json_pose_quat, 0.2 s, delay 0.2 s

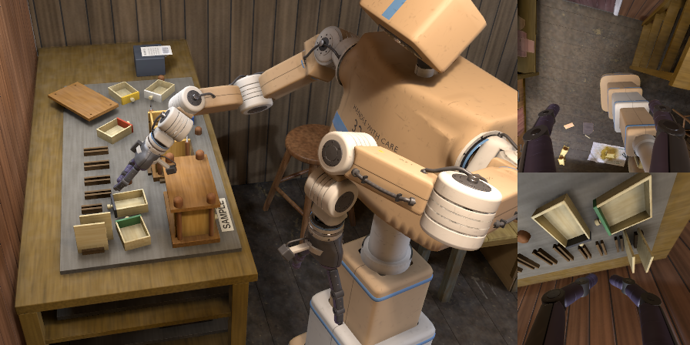R 540 -460 159, 59 -25 -77, 51 85 11, 17, tips 0 -17 146, 0 16 147. L 360 195 322, 0 0 -100, 0 -100 0, 126, tips 0 75 146, 0 -74 147. Base. Camera 863 834 1205, -39 -69 -61, -88 47 4
{"right": {"position": [0.540, -0.460, 0.159], "rotation": [0.340, 0.268, 0.901, -0.037], "gripper": 0.017, "thumb": [0.000, -0.017, 0.146], "index": [0.000, 0.016, 0.147]}, "left": {"position": [0.360, 0.195, 0.322], "rotation": [0.001, -1.000, 0.000, 0.000], "gripper": 0.126, "thumb": [0.000, 0.075, 0.146], "index": [0.000, -0.074, 0.147]}, "base": [0.000, 0.000, 0.000]}

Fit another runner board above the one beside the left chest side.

{"right": {"position": [0.594, -0.423, 0.137], "rotation": [0.303, 0.126, 0.944, -0.038], "gripper": 0.016}, "left": {"position": [0.360, 0.196, 0.322]}}
